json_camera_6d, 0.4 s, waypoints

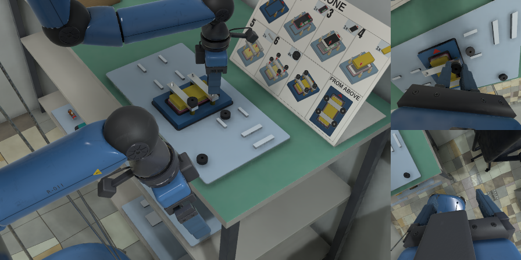R -11 130 848, 34 56 75, 37 65 -66, 94. L 45 -113 1244, -1 69 72, 7 72 -69, 25. Base. Camera 1723, 1 -70 -72
{"right": {"position": [-0.011, 0.130, 0.848], "rotation": [0.863, -0.504, -0.018, 0.369, 0.655, -0.660], "gripper": 0.094}, "left": {"position": [0.045, -0.113, 1.244], "rotation": [0.998, -0.044, 0.054, 0.070, 0.719, -0.692], "gripper": 0.025}, "base": [0.000, 0.000, 0.000]}

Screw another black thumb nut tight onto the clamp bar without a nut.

{"right": {"position": [-0.011, 0.130, 0.848], "rotation": [0.863, -0.504, -0.018, 0.369, 0.655, -0.660], "gripper": 0.094}, "left": {"position": [0.045, -0.107, 1.249], "rotation": [0.998, -0.044, 0.054, 0.069, 0.719, -0.692], "gripper": 0.019}, "base": [0.000, 0.000, 0.000]}
